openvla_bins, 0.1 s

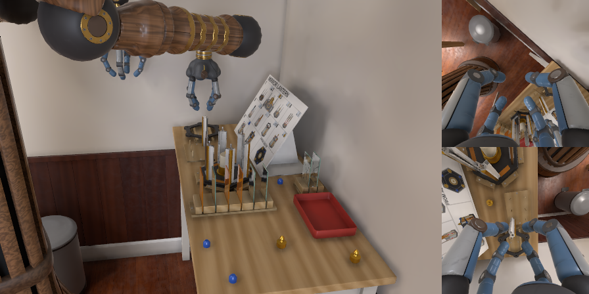R -69 -166 1453, -4 91 42, -75 -30 59, 48, tips 0 -34 179, 33 0 179, 0 34 179, -34 0 179. L -380 -296 1478, -2 90 44, -4 -44 90, 66, tips 0 43 179, 42 0 179, 0 -42 179, -42 0 179. Camera 694, 3 -90 -44

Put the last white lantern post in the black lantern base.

127 133 139 130 121 125 62 128 128 128 128 128 128 128 128 128 128 128 128 128 128 128 128 128 128 86 128 128 128 128 128 128 128 128 128 128 128 128
